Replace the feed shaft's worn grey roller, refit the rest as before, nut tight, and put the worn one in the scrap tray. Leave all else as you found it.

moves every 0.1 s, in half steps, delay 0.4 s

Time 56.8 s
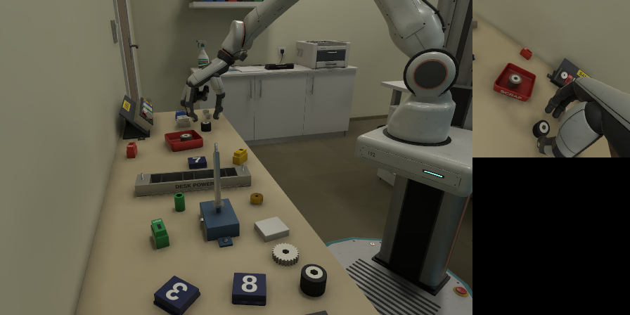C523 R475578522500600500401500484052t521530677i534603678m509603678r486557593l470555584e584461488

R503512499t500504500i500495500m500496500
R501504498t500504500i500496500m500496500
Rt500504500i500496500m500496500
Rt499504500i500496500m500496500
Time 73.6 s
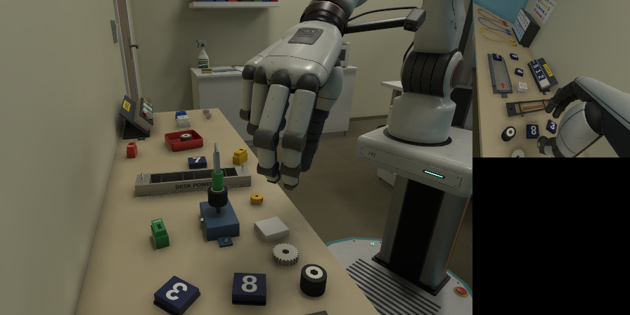C523 R522548347489599489446485417052t521530676i534603678m509603677r486557594l470556585e613447448

R501566498507500492500
R501548503503500497500
R501524503
R499506502500500500500
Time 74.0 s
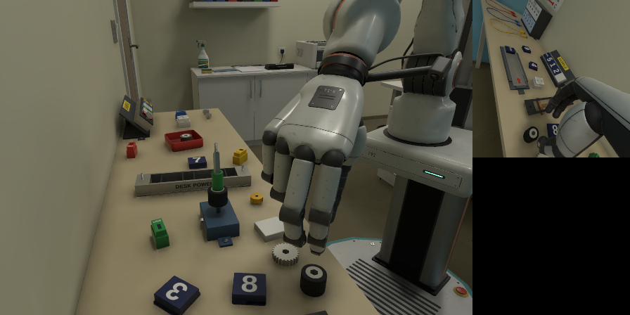C523 R529566340496600496445494417052t521530676i534603678m509603677r486557594l470556585e606451438

hold
hold
hold
hold
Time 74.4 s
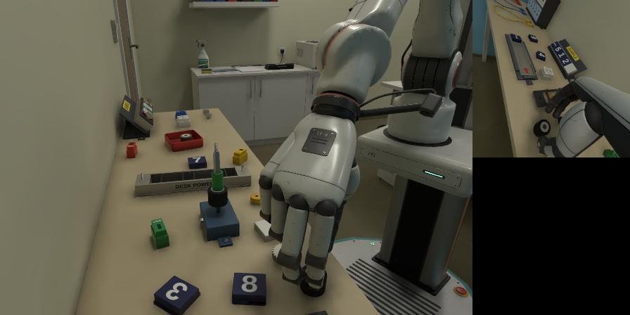C523 R529578340500600500445500417052t521530676i534603678m509603677r486557594l470556585e601454432

hold
R501496504
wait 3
R501510503t500502500i500497500m500498500
R501522503t500505500i500495500m500496500
